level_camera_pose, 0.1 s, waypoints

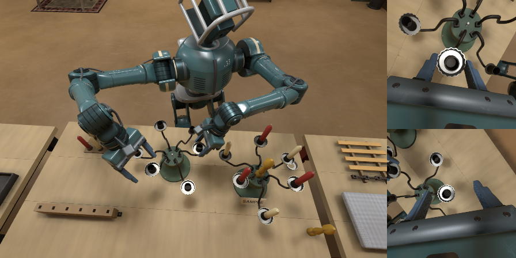R -152 533 217, 38 90 -20, -48 0 -88, 85. L 34 626 335, -42 90 -9, -22 0 98, 54. Base. Camera 846, 1 83 56, 100 -1 0
R462633304538590480452500412085 L508656334458590491478500598054 B500500500

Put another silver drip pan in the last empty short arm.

L508657334458590491478500598070
